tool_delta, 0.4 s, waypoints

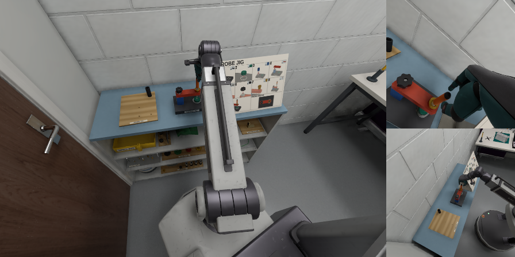R 26 488 699, -1 100 3, -17 -3 98, 11, tips 15 26 122, 15 71 123, 7 33 76, -8 29 70, -18 31 62. Camera 690, 0 81 59, 100 0 0

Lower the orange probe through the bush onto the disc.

R498493461500500500501t500500500i500499500m499502506r500502508l500502507
